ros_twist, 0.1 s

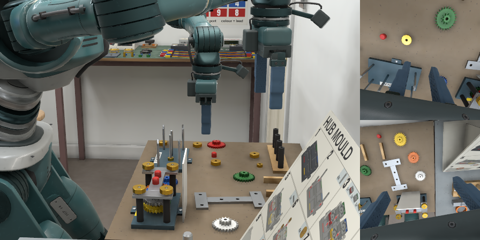R 465 -298 267, 0 0 -100, 0 -100 0, 110. L 392 4 115, 0 0 -100, -15 -99 0, 34. Base. Camera 248 -1188 485, 6 96 -28, 100 -7 -1

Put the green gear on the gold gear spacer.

right_twist: {linear: {x: 0.000, y: 0.000, z: 0.000}, angular: {x: 0.00, y: 0.00, z: 0.00}}
right_gripper: {position: 0.110}
left_twist: {linear: {x: 0.178, y: -0.113, z: -0.037}, angular: {x: 0.00, y: 0.00, z: 0.00}}
left_gripper: {position: 0.034}
cmd_vel: {linear: {x: 0.000, y: 0.000}, angular: {z: 0.00}}
